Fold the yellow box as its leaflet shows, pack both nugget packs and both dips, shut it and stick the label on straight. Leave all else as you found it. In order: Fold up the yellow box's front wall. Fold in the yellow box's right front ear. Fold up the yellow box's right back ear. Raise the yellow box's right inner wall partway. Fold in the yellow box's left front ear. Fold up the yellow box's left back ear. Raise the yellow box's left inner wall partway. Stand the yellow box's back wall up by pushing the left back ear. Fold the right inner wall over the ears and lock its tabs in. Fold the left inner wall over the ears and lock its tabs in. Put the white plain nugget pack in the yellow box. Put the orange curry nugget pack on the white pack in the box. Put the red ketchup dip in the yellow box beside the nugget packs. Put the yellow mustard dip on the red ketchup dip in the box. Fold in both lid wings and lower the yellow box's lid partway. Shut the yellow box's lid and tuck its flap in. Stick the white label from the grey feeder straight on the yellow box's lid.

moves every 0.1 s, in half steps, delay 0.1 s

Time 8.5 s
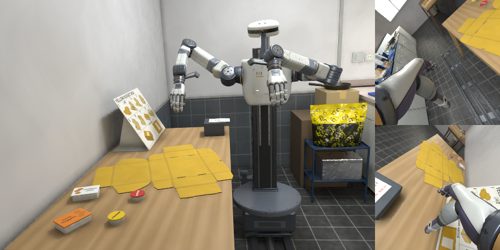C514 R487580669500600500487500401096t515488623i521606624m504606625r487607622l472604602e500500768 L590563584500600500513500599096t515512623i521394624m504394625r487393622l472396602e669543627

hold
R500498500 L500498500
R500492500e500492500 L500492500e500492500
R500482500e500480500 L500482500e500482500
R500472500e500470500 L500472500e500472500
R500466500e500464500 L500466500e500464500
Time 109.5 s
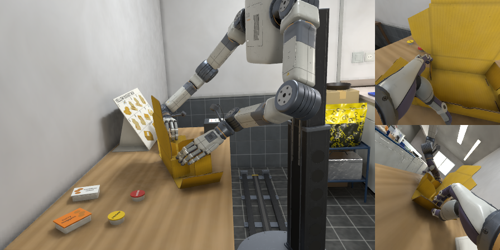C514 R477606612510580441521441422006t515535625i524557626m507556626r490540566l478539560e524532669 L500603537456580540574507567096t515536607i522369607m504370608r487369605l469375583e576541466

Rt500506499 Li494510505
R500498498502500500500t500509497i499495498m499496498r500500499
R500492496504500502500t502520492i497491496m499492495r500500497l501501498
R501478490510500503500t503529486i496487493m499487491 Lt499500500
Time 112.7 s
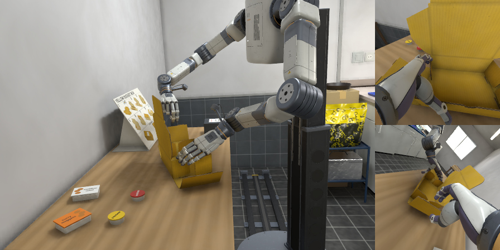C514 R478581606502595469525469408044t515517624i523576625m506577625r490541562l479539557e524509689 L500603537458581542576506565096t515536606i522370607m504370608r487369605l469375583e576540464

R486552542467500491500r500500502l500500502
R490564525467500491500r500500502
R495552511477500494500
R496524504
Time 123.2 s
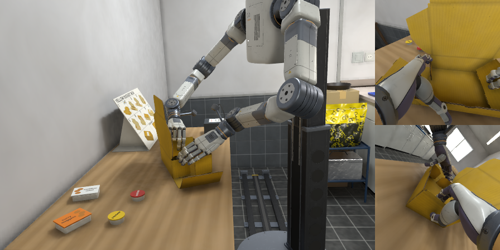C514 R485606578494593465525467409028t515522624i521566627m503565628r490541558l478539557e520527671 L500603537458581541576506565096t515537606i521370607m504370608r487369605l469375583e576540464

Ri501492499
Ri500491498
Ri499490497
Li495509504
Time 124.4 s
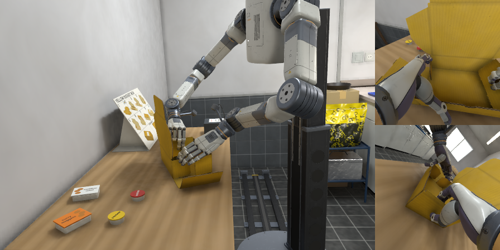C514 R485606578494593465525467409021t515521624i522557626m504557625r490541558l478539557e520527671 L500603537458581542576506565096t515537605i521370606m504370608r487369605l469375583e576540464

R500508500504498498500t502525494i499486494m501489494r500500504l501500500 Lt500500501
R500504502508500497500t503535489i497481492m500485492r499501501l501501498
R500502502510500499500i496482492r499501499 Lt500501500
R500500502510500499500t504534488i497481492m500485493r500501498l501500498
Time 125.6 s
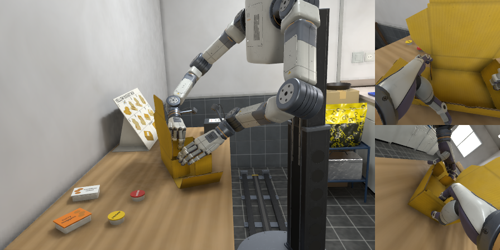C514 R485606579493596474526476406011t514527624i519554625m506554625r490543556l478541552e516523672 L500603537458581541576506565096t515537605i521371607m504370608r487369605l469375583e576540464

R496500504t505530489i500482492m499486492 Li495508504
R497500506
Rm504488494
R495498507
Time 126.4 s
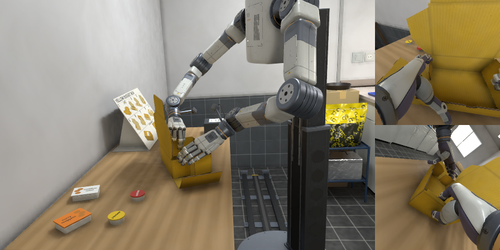C514 R485606580493596474526476406010t514528623i519553625m506554624r490543556l478541551e517523672 L500603537458581541576506565096t515537605i521371607m504370608r487369605l469375583e576540464

R496500504494500497500t504521493i500486494m500490495
R495498507485500495500t501506499i500496499m500497499
R495498509483500494500t500499500i499501500m501501500
R495498509483502494500t500499500i499501500m501501500 Lt500501499
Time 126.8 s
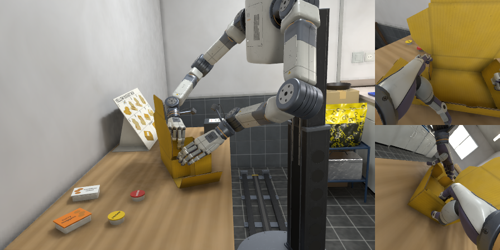C514 R485606580495595468526471408013t514527624i520555626m505555625r490543556l478541551e518524672 L500603537458581541576506565096t515537605i521371607m504370608r487369605l469375583e576540464

R497498506490502497500 L500512498
Ri500498499 Li494507505
R496500502498500500500m499497498
Ri500497499
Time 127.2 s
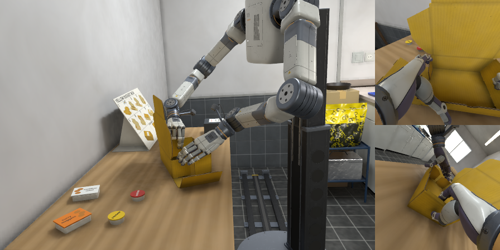C514 R485606581496593463525465410017t514526624i519557626m506558626r490543556l478541551e521527672 L500603537458581541576506565096t515537605i521370607m504370608r487369605l469375583e576540464

Lt500500501
Rt502503500i505496499m501498499r500497510l501498508 Lt501499501
R498502498t502513498i504492497m501494497r500497508l501498507
R499504492t503524493i501486494m500488494r500499503l501499503 Li494508504
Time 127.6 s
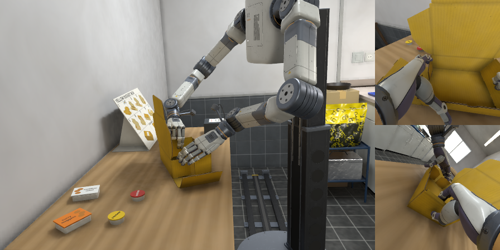C514 R484606581496593462525464410016t514527624i522557626m506558626r490541562l479540556e521527672 L500603537458581541576507565096t515537605i521370608m504370608r487369605l469375583e576540464

R501508492t504533487i497482491m499484491r500500497l501500498
R501512494502500500500i496484493m499486493r500500497 Lt500500501
R502516496508500499500r500501497l501501498 Li494508504
R502518496512498501500t504530488i496486494m496489494l500500498
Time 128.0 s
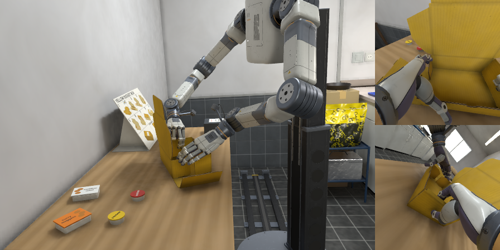C514 R484606581495593464525466409009t515529624i522553625m509554624r490541560l479539555e521527672 L500603537458581541576506565096t515537606i521370607m504370608r487369605l469375583e576540464

R502520496516498500500t504529489i499487494r500501497l500500498
R500522496520498498500t503525491i500489495m497490495l500500498 Li494508504
R500522496522498496500t503523492m499491496r500500498l500501498
R500524498523498494500t503521492i498492496m500493496
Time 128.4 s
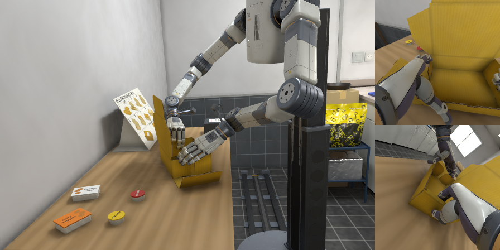C514 R484607581494597476526478406005t515531623i523551624m506552623r490543557l479540553e516523671 L500603537458581541576506565096t515537606i521370607m504370608r487369605l469375583e576540464

R498526498520498494500t503520493i498493497m500494497l500501499
R498524500512500495500t503518494i499494497m499496497l500501499
Rm499496498r500500501
hold
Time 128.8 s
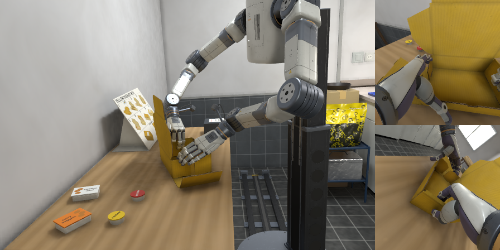C514 R484607581494599486527488404004t515532623i523550623m506551622r490543554l478541551e511518668 L501603536458581542576506565096t515537606i521370607m504370608r487369605l469375583e576540464

Rt503519494m500495498
R498524502
R496528502t502515495i498496498m500497498
R494532505t502513496i499496499m499498499
R494536505501498494500t502512497i499497499 Lm501500501
R494540505t502511497m500499500
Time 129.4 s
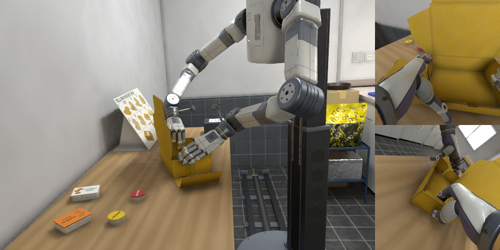C514 R484607581494599486527488404005t515531623i523551623m506551622r490543554l478542551e511518668 L501603536458581542576506565096t515537606i521370607m504370608r487369605l469375583e576540464

R494542505i499498499 Li494508505
R495542507t501511497
Rt501511498
Rt501510498
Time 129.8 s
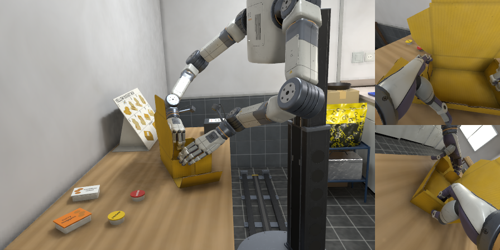C514 R484608581493599486528489405006t515530623i522550623m506551622r490543554l478542551e511519668 L501603536458581542576506565096t515537606i521371607m504369609r487369605l469375583e576540464

hold
hold
Lm500501500
Li495507503m500501499
Ri500499500
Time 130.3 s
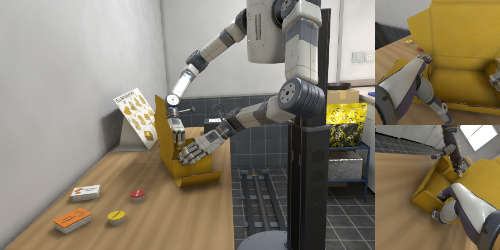C514 R484608580493599486528489405006t515529624i522550623m506551622r490543553l478542550e510519667 L501603536458581542576506565096t515537606i521371607m504370608r487369605l469375583e576540464

R497532506t501505499r500500501 Li495506503
R496524504t500501500i500500499r500500501
R494516503t500498500i500502500m500502500r500500501 Lm500499501
R494508503t500496500i500505500m500505500r500500501
R496496502t500490500i500516502m500516502r500499504l500499501
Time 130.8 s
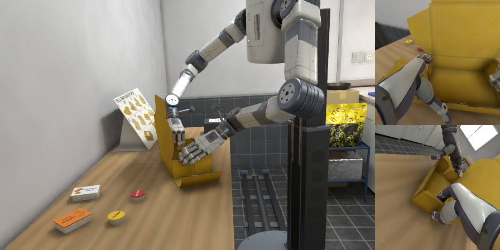C514 R484608580494599487528489405010t515527624i522551623m506552622r491543553l478542550e510519667 L501603537458581541576506565096t515537606i521371607m504369608r487369605l469375583e576540464

R496486502i501517501m500516502r500497508l501498505
R496472500t500498500i501513501m500512502r499498507l501499504 Li495505504
R498458498502500498500t500503500m500506501r499499507l501498504
R498446496506500501500i500503501l500499504
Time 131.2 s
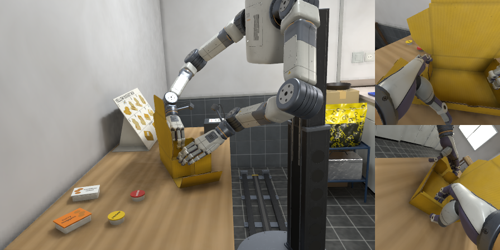C514 R483604581496599487527489404034t515520624i523569625m506569625r490541561l479540555e510517669 L500603537458581541576506565096t515537606i521370607m504369608r487369605l469375583e576540464

R500436496512500503500r500499503l500500504 Lm500501500
R499444474514500503500i500501500r500500502 Li496506503
R500466438510500499500
R502502419506500497500
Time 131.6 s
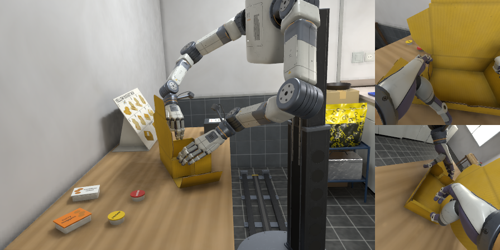C514 R484592578494600495527497404033t515522624i523571625m506571625r490540565l478539559e505507670 L501603537458581541576506565096t515537606i521370607m504370608r487369605l469375583e576540464

R503538425506500497500 Li496505503
R505570447506500497500
R503590468504500498500
R502586484502500498500
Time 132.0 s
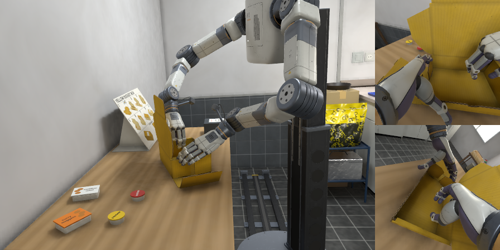C514 R485601564496600499528500404033t515523624i523571625m506571625r490540566l478539559e500511656 L501603537458581541576506565096t515537606i521371607m504370608r487369605l469375583e576540464

R501568488
R499546490 L498506498
R499536494 L498494498i496505503
R500524498 L498480498i496505502e490486485
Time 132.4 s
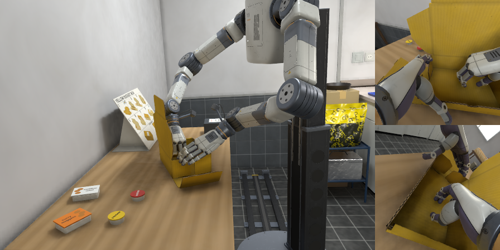C514 R485614562497600500527500404033t515523624i523571625m506571625r490540566l478539559e502521648 L501603537458581541576506565096t515537606i521371608m504370608r487369605l469375583e576540464

L498464500e490482483
L508460495498508496500i501498499e495476474
Rt500505500i500500501m500498500r500500499 L525468486491520493500i503495498e502464462
Rt501510499i500497500m500496499r500500497l501500498 L540478476485528489500i504496498
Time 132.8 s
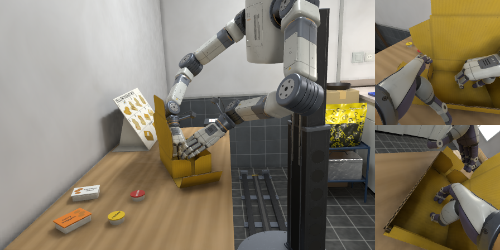C514 R485615562497600499527500404033t515522624i524570625m506571625r490540566l478539559e503522647 L502596536462582542578504562096t515537606i518374609m504370608r487369605l469375583e575537461

Rt501513498i499496500m500495499 L544478474483532488500
Rt501509498m500498499r500500497l501500497 L534484479485526491500i501499499
Rt500501500i500499500m500501500r500500497 L515492490
Rt499490502i501505501m500505501r500500502l500500502 L504500500498504498500
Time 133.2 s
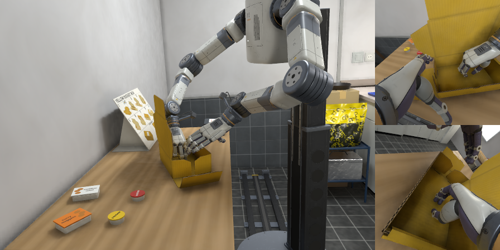C514 R486615561497600499528499404019t516533622i523567625m506566624r490540562l479540556e503522647 L511592531475589539589505546096t515537606i521370607m504370608r487369605l469375583e577528452

Ri501506501r500500504l500499503
Rt499491501i501506501m500503501r500501503
Rt499490502i500506502r500500502l500500501
Rt499490501i500506501
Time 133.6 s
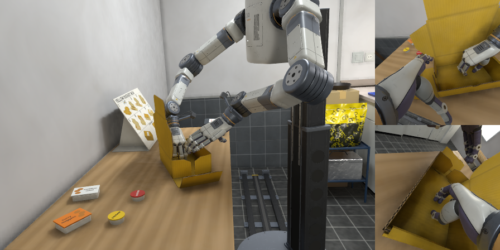C514 R485615561497600499527499404027t515528623i524569625m506571625r490541565l479539559e503522647 L511592532476589539589504545096t515537606i521370607m504370608r487369605l469375583e577527451

Rt499490501i500507501 L498500498
Rt499491501 L498498500
Ri501508502
Rt500493502
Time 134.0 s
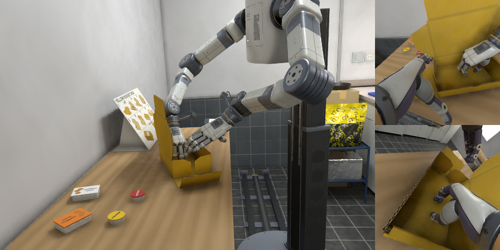C514 R485615561497600499527500404033t515523624i523570625m506571625r490540566l479539559e503522647 L511592531476589539589504545096t515537606i521370607m504370608r487369605l469375583e577527451

hold
Rt500494501i500508501
hold
Lt500498502i500503503m500501501r500502501
Lt500491508i501510510m501507506r500524509l501507508
Lt502485513i502517514m502515512r500567502l503538522
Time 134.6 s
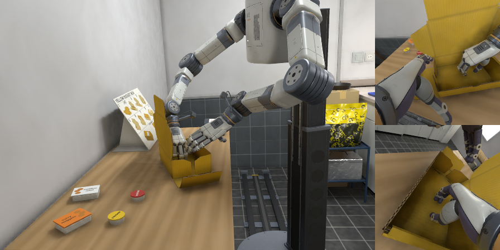C514 R485614561497600499527500404034t515522625i523571625m506571625r490540566l479539559e503522647 L511592531476589539589504545096t515535608i521372609m504371609r487371606l469375584e577527451

Lt499481513i502520513m502517513r501579475l507573508
Rt500495501 Lt501484508m502514509r503557452l508574470
Lt499490504m501510506r502523462l505541457
Ri501506501 Lr501505484l502510472
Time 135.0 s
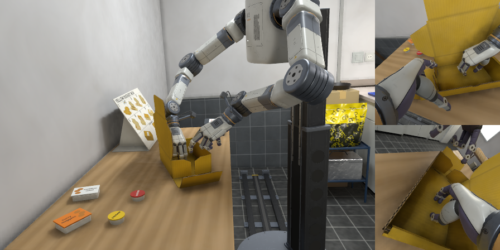C514 R485614561497600499527500404035t515522625i523572625m506571625r490540566l479539559e503522647 L511592531476589539589504545096t516515622i523393624m506389623r489458575l478459579e577527451

Lm500503501l501501493
L498500498500502500500t500494502i500509502m500507500r500500498l501500495
Rt499495500 L495498492494514499500t500488501i500516501m500512499
L490496485490526499500t500488501i500514501m500512500l500500497
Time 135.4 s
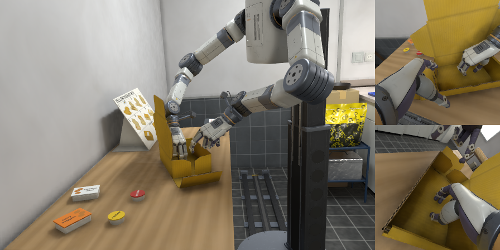C514 R485614561497600499527500404035t515522625i524572625m506571625r490540566l479539559e502521647 L511592531477589539590504544095t515509624i523400625m506397625r490460567l479461561e577527451

L488494481488534501500t500490500i500510500m500512500
Ri501505501 L490494481488536501500t500490499i500512500m500512500e487456473
L492494483488536499500t500489500i500511500m500512500
Rt499497500i500504501 L490494481488536499500t500489500i500511500m500512500
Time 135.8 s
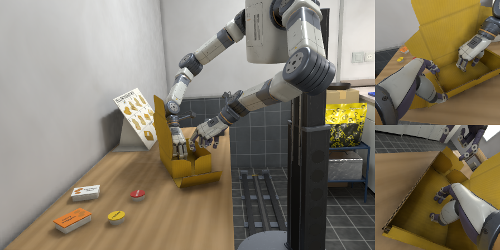C514 R485614561497600499527500404036t515521624i524572625m506571625r490540566l479539559e503522647 L510591528485592535598508521063t515493624i523417626m506414625r490460566l478461559e575520446

Rt499498500 L490496483488534499500t500489500i500512500m500512500
L490494481488534499500t500490500i500511500m500512500
L490494483488536499500t500490500i500506500m500505500
Rt499499500 L490494483486536499500t500496500i500503500m500505500
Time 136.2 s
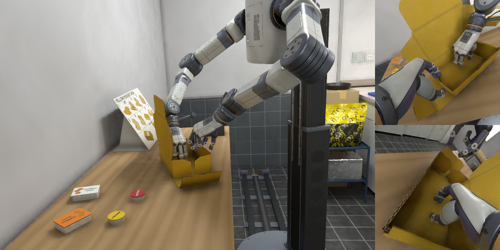C514 R485614561497600499527499404036t515520624i524572626m506571625r490540566l479539559e503522647 L509589524494595529600508495035t515480625i523431626m506429625r490460566l478461559e573512442

Rt499500501 L492496483488534501500t500496500
Ri501504501 L492496483488534501500t500498499i500502499m500502499
Rt499501500 L492496483488536499500t501489498i500505499m500505499r500500498l501500498e465452495
L490494483488536499500t500496500i500501500m500502500r501500500l501500500
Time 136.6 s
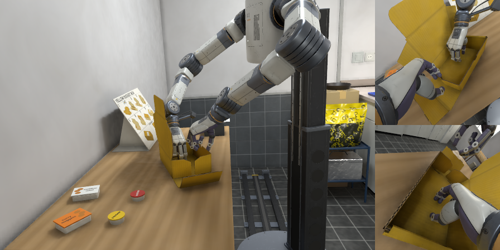C514 R485614562497600499527500404036t515521625i524572626m506571625r490540566l479539559e503522647 L508589520500598521595507470026t515475624i523434625m506433625r490460566l478461559e569504440

Ri501503500 L488494483488536499500t500492498i500503499m500504499r500500498l500499499
Ri500503500 L492496485486534499500t499504501i500497501m500498501r500500501l500500501
Rt499501500 L492494485486536499500
Ri500502501 L492496485488536499500i500497501m500497501
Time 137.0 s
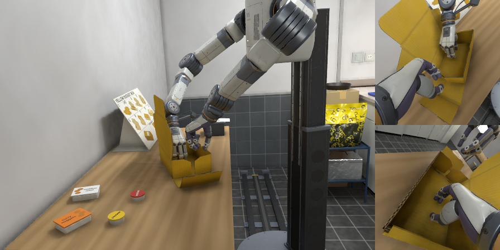C514 R485614562497600499527500404036t515521624i524573625m506571625r490540566l479539559e503522647 L507587516504599511584503446020t515470624i523435625m506435625r490460565l479461559e561493440

Rt500501500i500501501 L490496483488536499500
Rt500502500 L492496483488534499500
L492496483488530499500
Rt500503500 L494496484488528499500e455450531
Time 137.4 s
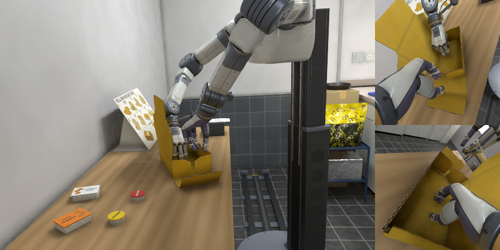C514 R485614561497600499527500404036t515521625i524572626m506571625r490540566l479539559e503522647 L506586512506600501568497427025t515473624i523433626m506433625r490460566l479461559e549480444

Ri501501500 L495498486488526499500e470466521
Rt500503500 L495498488490526499500e478474518
Rt500503500 L495498488492524499500e489488509
Ri500500501e502504498 L497500488498520502500e513508491
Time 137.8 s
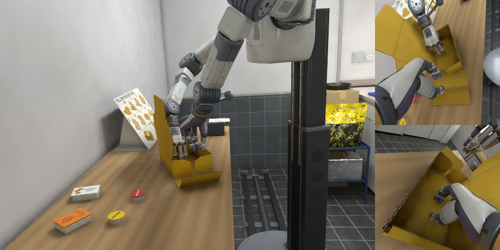C514 R485614561497600499527500404036t515521625i524573625m506571625r490540566l479539559e503521647 L505585509505600493553491416025t515473624i523433626m506433625r490460566l479461559e542472448

L502504484509514505500e545536467
Ri500499500 L508512479515508507500e579564450
Rt500504499 L507512471521508510500e607586445
Ri500499500 L510512463525508514500e622594454
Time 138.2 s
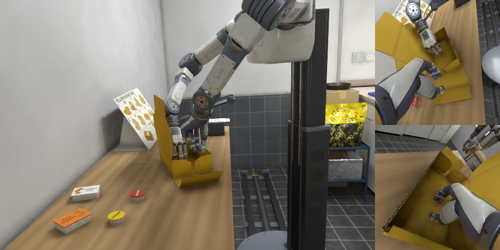C514 R485614562497600499527500404035t515522625i524573626m506571625r490540566l479539559e502521647 L505586506501600498546498411025t515473624i523433626m506433625r490460566l479461559e550478443

L512514457528508515500
Ri500499500 L511514453530510517500
L510514455530510517500
L510516459530510517500
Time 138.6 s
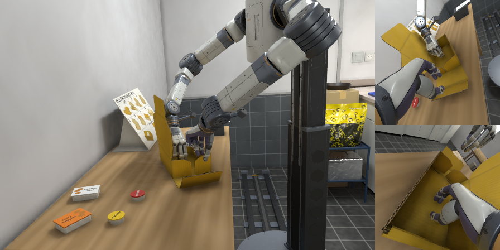C514 R485614561497600499527499404032t515524624i524571625m506571625r490540566l479539559e503522647 L508589498491598518539520410025t515473624i523433626m506433625r490460566l479461559e573495436

Rt500501500 L508520461530510517500e539552510
L507528465532508517500e528560517
L505534473530508515500e514566525
Rt500500501i499499500 L503540486526508516500e503568530
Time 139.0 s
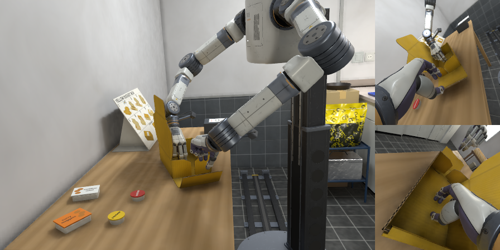C514 R485614561497600499527499404032t515524624i524572625m506571625r490540566l479539559e503522647 L510593491482590540530543415025t515473624i523433626m506433625r490460566l479461559e582506438

L499538494521506512500e495562531
Rt500499500 L498524500e496536520
hold
Rt500498500 L498502500
